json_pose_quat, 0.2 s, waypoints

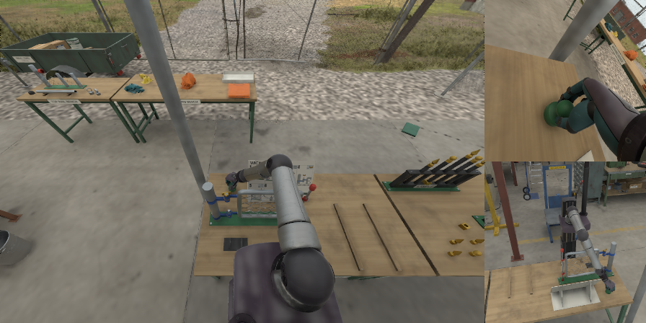R 628 232 823, 1 0 -100, 60 80 1, 21, tips 14 21 124, 25 57 126, 6 58 126, -10 41 62, -21 40 56. Base. Head 0 50. Camera 21 155 1814, 64 0 -77, 0 -100 0
{"arm": {"position": [0.628, 0.232, 0.823], "rotation": [0.003, 0.318, 0.948, 0.003], "gripper": 0.021, "thumb": [0.014, 0.021, 0.124], "index": [0.025, 0.057, 0.126], "middle": [0.006, 0.058, 0.126], "ring": [-0.010, 0.041, 0.062], "little": [-0.021, 0.040, 0.056]}, "base": [0.000, 0.000, 0.000], "head": [-0.001, 0.873]}

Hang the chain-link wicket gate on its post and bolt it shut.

{"arm": {"position": [0.625, 0.230, 0.868], "rotation": [0.001, 0.340, 0.941, 0.002], "gripper": 0.007, "thumb": [0.017, 0.044, 0.119], "index": [0.022, 0.045, 0.121], "middle": [0.005, 0.046, 0.121], "ring": [-0.010, 0.041, 0.059], "little": [-0.021, 0.040, 0.055]}, "head": [0.001, 0.874]}
